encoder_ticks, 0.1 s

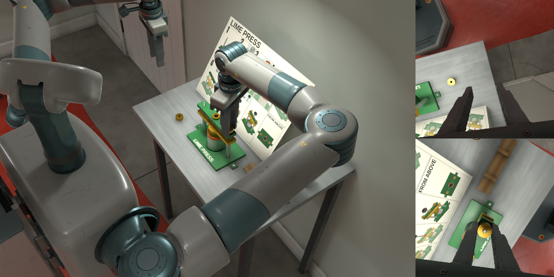R joints 98 6 -94 97 -83 85 165, 533 84 152, 0 0 -100, -97 -25 0, 26. L joints 107 70 -100 108 97 -94 25, 534 452 189, 0 0 -100, 22 98 0, 47. Torso joints 661. Base. Camera -43 -534 1078, 41 51 -76, 77 -63 -1
3165,2120,973,3151,1109,3020,3929,26,3264,2840,913,3273,3152,980,2332,47,661,0,0,2048

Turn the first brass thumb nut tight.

3166,2119,973,3149,1110,3021,3928,0,3263,2840,913,3273,3152,980,2332,47,661,0,0,2048
